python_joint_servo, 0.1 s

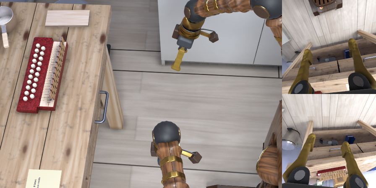R joints 156 9 -30 114 34 -39 -44, 416 -391 219, 22 18 -96, 20 95 23, 74. L joints 114 8 74 91 113 78 -102, 430 -25 211, 0 0 -100, 0 100 0, 100. Torso joints 329. Camera 370 451 1537, 11 -46 -88, -99 -10 -7
right.servo_j([2.726, 0.163, -0.519, 1.990, 0.585, -0.680, -0.763])
right.gripper.move(0.074)
left.servo_j([1.987, 0.141, 1.295, 1.591, 1.971, 1.364, -1.789])
left.gripper.move(0.100)
torso.move(0.329)

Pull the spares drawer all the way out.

right.servo_j([2.732, 0.331, -0.418, 2.044, 0.722, -0.486, -0.806])
right.gripper.move(0.069)
